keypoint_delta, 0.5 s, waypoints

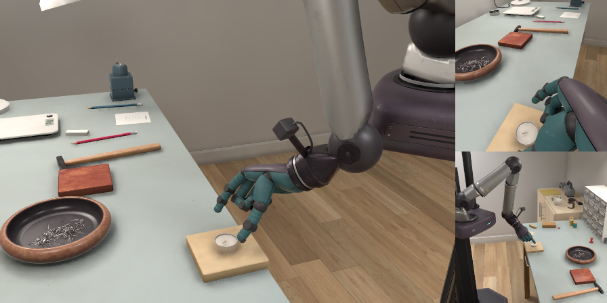R 6 407 636, -58 77 -27, -42 0 91, 53, tips 15 0 125, 15 93 125, 6 44 74, -10 40 66, -21 39 59. Camera 481, 0 41 91, 100 0 0

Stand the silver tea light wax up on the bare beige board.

R539435497477477490477477490t500500500i500500500m500500500r500500500l500500500
